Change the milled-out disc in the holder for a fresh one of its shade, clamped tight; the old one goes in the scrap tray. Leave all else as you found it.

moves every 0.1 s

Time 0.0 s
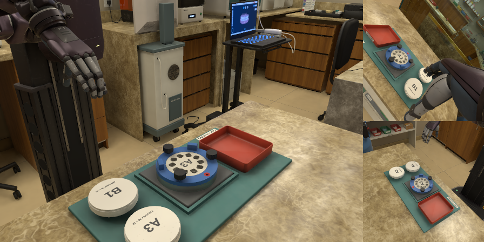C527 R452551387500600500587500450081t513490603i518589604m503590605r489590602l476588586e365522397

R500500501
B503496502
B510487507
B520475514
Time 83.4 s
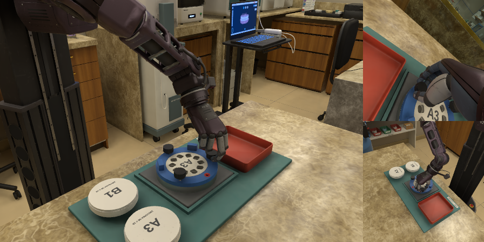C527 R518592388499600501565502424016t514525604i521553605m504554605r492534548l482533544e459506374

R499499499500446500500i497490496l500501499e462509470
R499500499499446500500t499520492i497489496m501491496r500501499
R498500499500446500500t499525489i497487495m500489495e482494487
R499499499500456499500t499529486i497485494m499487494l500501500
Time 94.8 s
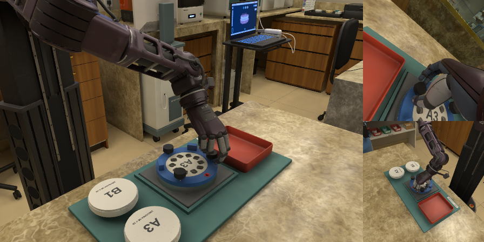C527 R518592388500600502551502414032t513517604i520562605m505561605r492533555l482532550e456516373

R500499501499553501500e541481539
R500499501499553501500e539481544
R499498501499554501500
R499497501499555501500
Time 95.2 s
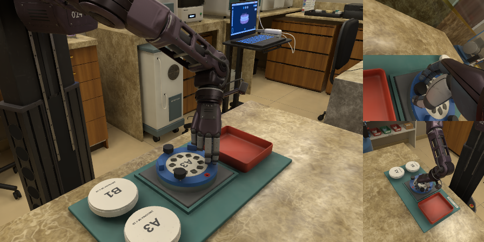C527 R518592387500600501476501403032t513517604i520562605m505561605r492533555l482532550e471509390

R501498502500542500500
R503497502500521499500
R500498501
hold
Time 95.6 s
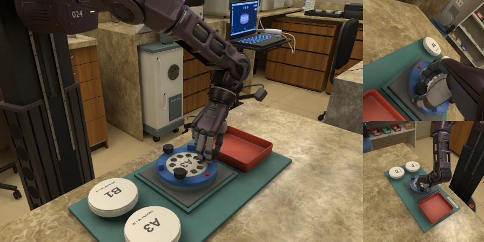C527 R518592388501600501441501419032t513517604i520562605m505561605r492533555l482532550e477509400

hold
Rt500505500i499495500m500495500
Ri499491500
Ri500496500m500495500
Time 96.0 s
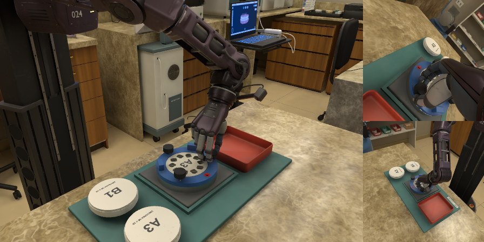C527 R518592388500600501441501419025t513520604i520557605m505558605r492533555l482532550e477509400

Rt500504500i500496500m500495500
Rt500499500i500499500m500498500
Rt501515496i499493498m500494497l500501500
Rt503533485i498484494m499485492r500500498l500501498
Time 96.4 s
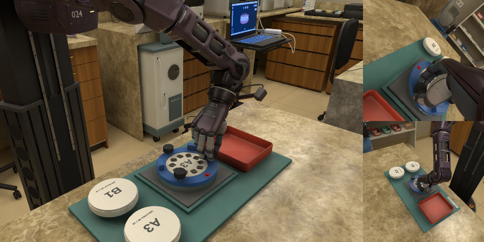C527 R518592388500600501441501419019t513523604i520553605m505554604r492533555l482533549e477509400

Rt504537481i497482493m499483491l501500498
R499499501499496500500t505538480i497481492m499482491r500500497l501500498
R499499500499479500500l501500498
R498499500500459500500t505539478i498479491m499481491r500500498l500500498e492481478
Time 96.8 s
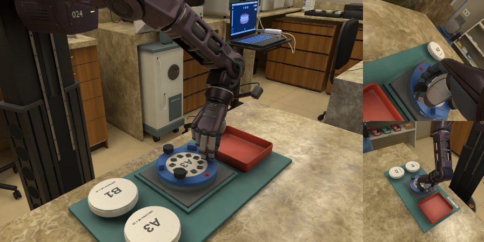C527 R518592388500600501459501409016t514524604i519553605m505553604r492533552l483533547e476507399

R499499500500449500500r500500498l500500498e484485467
R500499500500446500500t504538480i498480492m498483492r500500498l500500498
R500499500501446500500t503533484i499484494m496485493r500500498e476497462
R499500501501446500500t502528488i499487495m498488495r500500498l500501498e466509455
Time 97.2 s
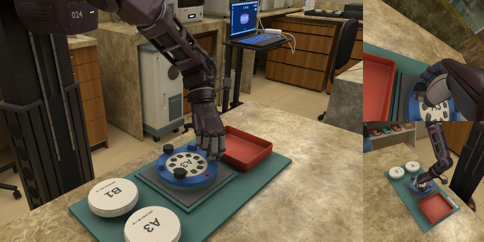C527 R518592388499600501534502406016t514524604i520553605m503552604r492533550l482533545e469502385

R499499500500447500500t500522492i498490497m502493497e458518454
R500499500500446499500t499518494i498492498m502494498r499501499e456517459
R500499500500447499500t498515495i499493498m501495498l500501499e461511468
R500499500500447499500t498514496m500496499r500501499
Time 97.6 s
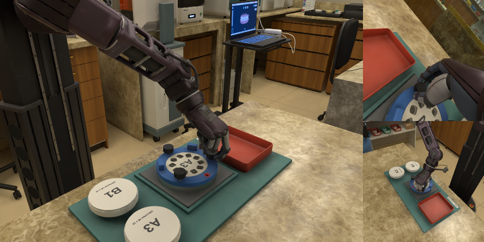C527 R518592388498600501590502456017t514524604i520553605m505553605r491534548l482534543e453508368

R499500500500446500500t498513496m500495498r500501499e478496484
R499500500500449500500t499517494i498491497m500493497r500501499e490492492
R500499500500467499500t500521492i498489496m500491496
Rt501527489i497486494m500487494r500501500
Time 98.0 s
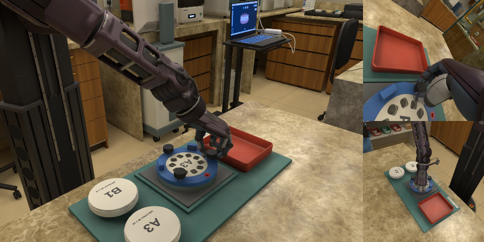C527 R518592388499600500599501513017t513524604i520553605m505554605r492535547l482535543e448505365

Rt502531485i497483493m499485493
Rt503532485
Rr500501499
R500499499t501517494i499491497m501493497
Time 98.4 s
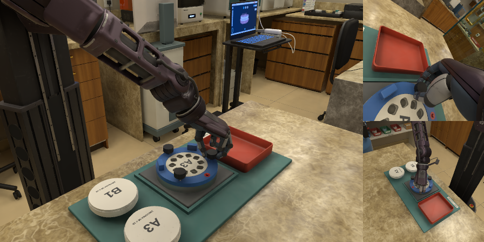C527 R518592388499600500599501513016t513524604i520553605m504553604r492536547l482535543e448505365

Rt500499500i500499500m501500500r500499500
Rt500497500i500502500m501502500r500499501
Rt500496500i499504500m500504500
Rt499495500i499507500m500507500r500500501l500500501
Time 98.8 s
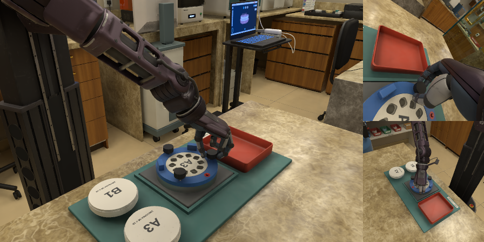C527 R518592388499600500599501513023t513521604i520557605m505556605r492535548l482535543e448505365

Rt499495500i499507500r500498503l500499503
Rt499497500r500499505l501498503
Ri500501500l500499504
R499500503500511501500r500500502
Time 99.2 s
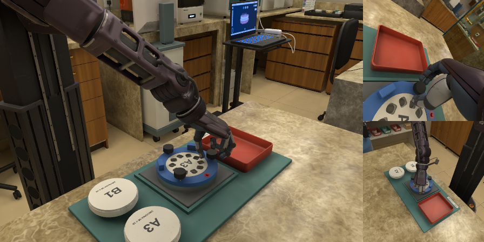C527 R518592388499600500599501511032t513517604i519562605m505561605r492534552l482533547e448505365

R499500502500532501500r500500502l500500503
R499499500500548500500e496528502
R500498500499553499500r500500502
R501499502499553499500l500500501e519517517
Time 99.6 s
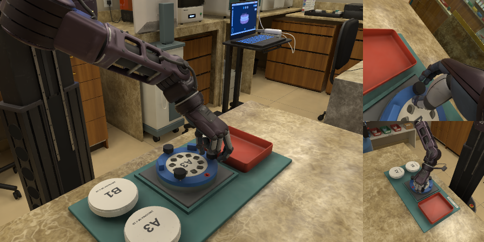C527 R518592387498600501585502447032t512517604i520561605m505561605r492534554l482533549e447514366

R500500502499554500500r500500501l500500501e526511522
R500500502500554500500e535498528
R499500502499553500500e541486534
R500499501499553500500e542480539
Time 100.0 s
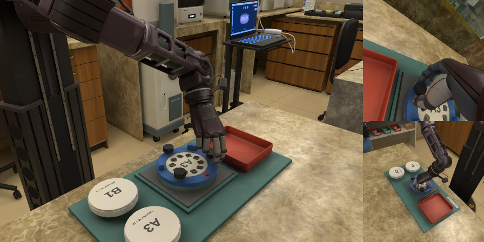C527 R518592388500600502524502403032t512517604i520561605m505561605r492534555l482533550e460514377

R500499501499554501500e539480544
R499499501499554501500
R499498501499554501500
R501497501500542500500
